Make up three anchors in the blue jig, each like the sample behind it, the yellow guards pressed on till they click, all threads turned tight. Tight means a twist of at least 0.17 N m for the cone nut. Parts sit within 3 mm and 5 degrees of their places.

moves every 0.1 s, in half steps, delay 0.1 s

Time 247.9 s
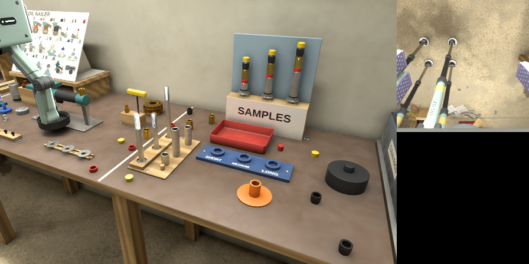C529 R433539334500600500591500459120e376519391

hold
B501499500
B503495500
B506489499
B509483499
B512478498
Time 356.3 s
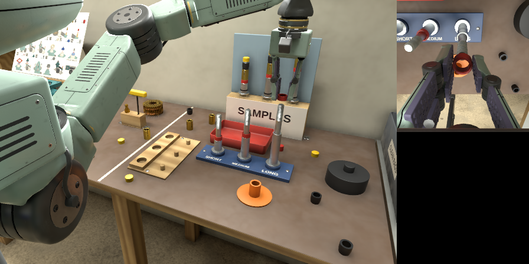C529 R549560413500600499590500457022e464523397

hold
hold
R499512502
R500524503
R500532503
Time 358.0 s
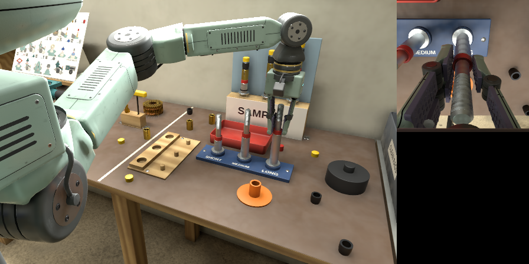C529 R549584413500600500590500457023e460534402

R500500500500500500500
hold
hold
hold
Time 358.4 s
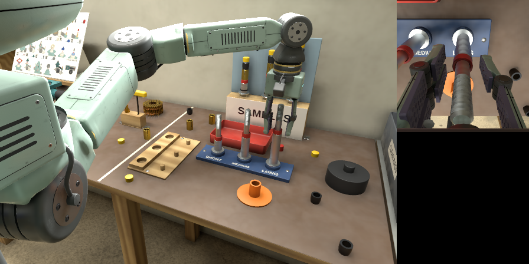C529 R549585414500600500590500457042e460534402

R508494515
R520486541
R510478564
R478478574
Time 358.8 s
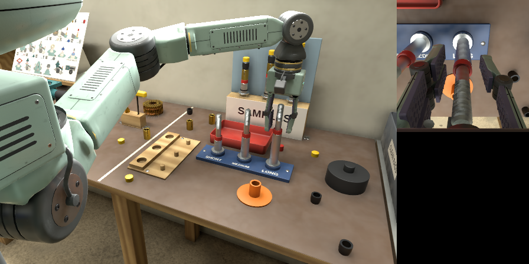C529 R551583419500600500590500457042e464534401

R438480571
R408484558
R390492545
R388496538e398488507
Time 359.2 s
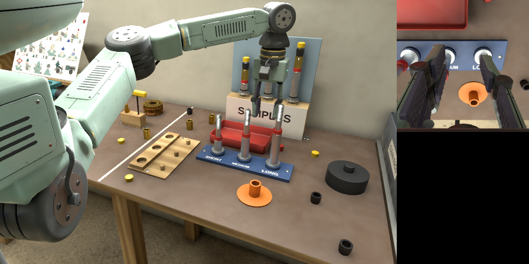C529 R538579432500600500590500457042e451533404

R389504536
R389508536
R389516536
R389524536
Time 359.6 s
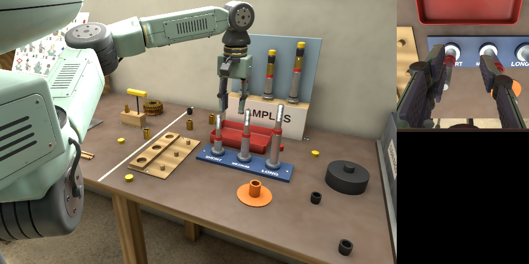C529 R515580439500600500590500457042e430533403

R391530538
R392532536
R392532536
R393532535
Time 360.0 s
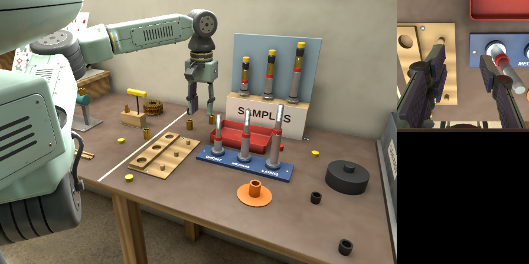C529 R495585446500600500590500457042e417536402

R392532536
R393532535
R391532538
R389534536
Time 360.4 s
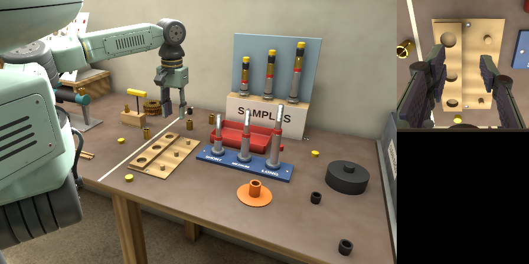C529 R470593454500600500590500457042e400541396

R400530533
R420524526
R447514518
R475508507
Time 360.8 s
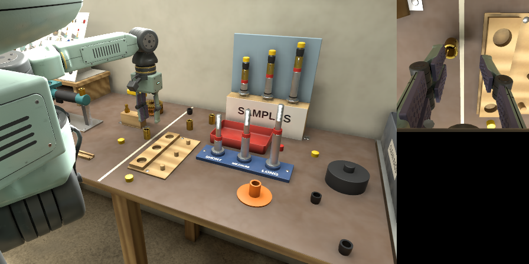C529 R451598461500600500590500457042e392545393

R496502502
hold
hold
R500500500
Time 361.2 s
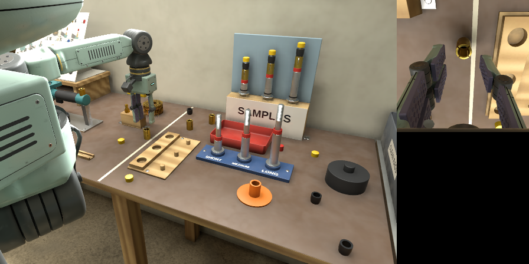C529 R450599461500600500590500457042e392545393

R500506500
R502530501500498500500
R502558501
R503568500
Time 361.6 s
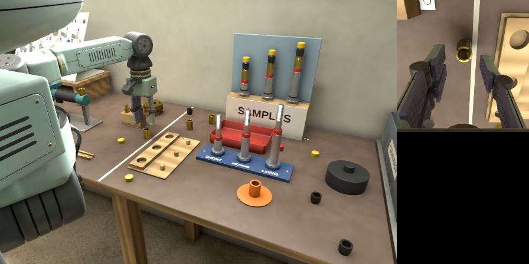C529 R450605461500600500591500458042e391548393

R500558500
R498534499
R500514500
hold
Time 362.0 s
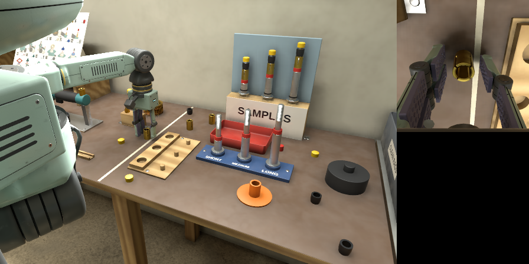C529 R450613461500600500591500458042e391551393

hold
hold
R500498500500500500460
R500500500500500500460
R500500500500500500460
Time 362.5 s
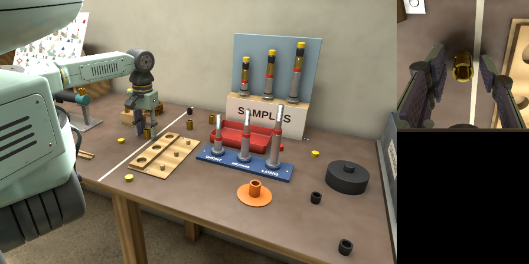C529 R450612461500600500591500458037e391551393

hold
hold
hold
hold
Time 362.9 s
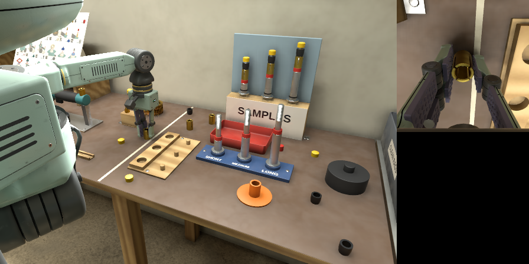C529 R450613461500600500591500458023e391551393

hold
R500494500
R501470498
R510442495
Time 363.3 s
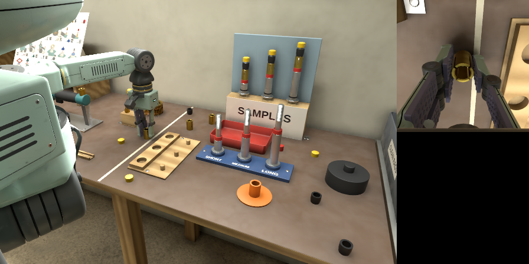C529 R450611461500600500591500458022e391550393

R529420485
R551418475
R571428466
R583442459
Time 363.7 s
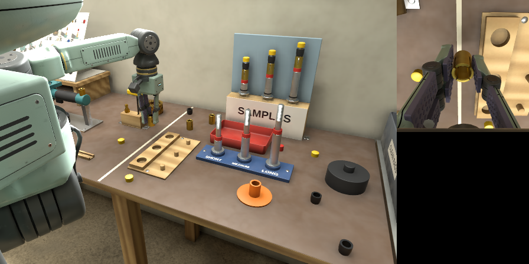C529 R460595457500600500591500458022e395542394

R592452455
R593456454e546466514
R592458455
R596458453
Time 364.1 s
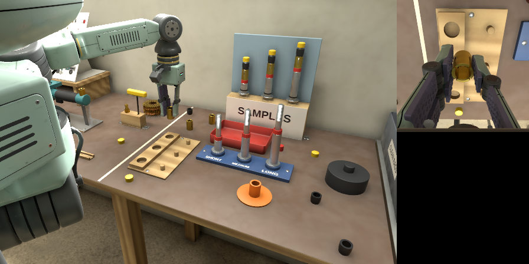C529 R478585447500600500591500458022e404535397

R596458453
R592460455
R593460454
R592464455
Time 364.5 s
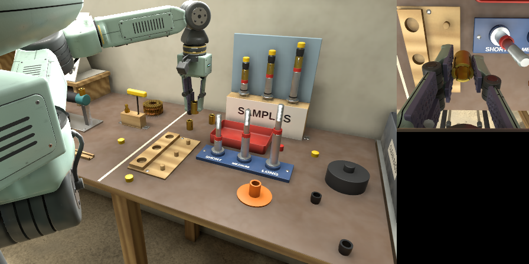C529 R498577438500600500591500458022e417530400

R578474462
R560484470
R533492483
hold
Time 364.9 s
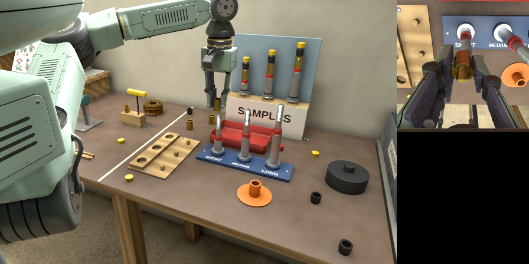C529 R510573431500600500591500458022e427528401

hold
hold
R499516502
R500532503
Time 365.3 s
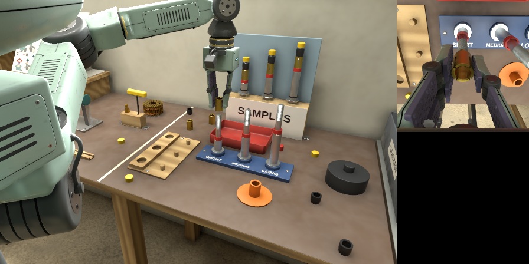C529 R510574431500600500591500458022e427528401

R500544503
R500546500
R498562499
R500576500
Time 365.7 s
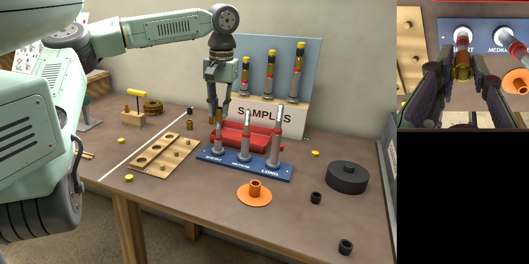C529 R510584432500600500591500458022e426533403

R500570500e493524508
R500548500
R500522500
R500508500
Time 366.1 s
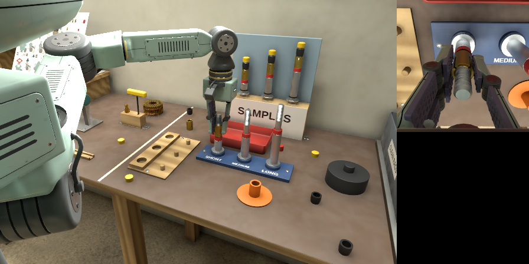C529 R510594432500600500591500458022e425537404

hold
hold
R500504500500500500520
hold
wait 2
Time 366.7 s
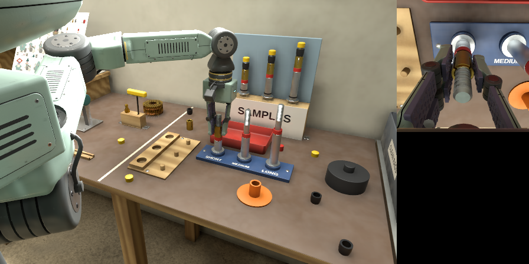C529 R510595432500600500591500458030e425537404

R500498500
hold
R507494514
R517486538
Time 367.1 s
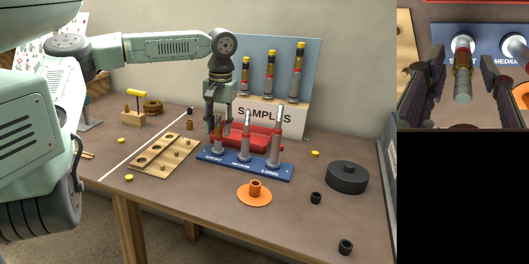C529 R510595432500600500591500458042e425537404

R517482565
R505486586500496500500
R480498594500492500500
R454510590502490501500
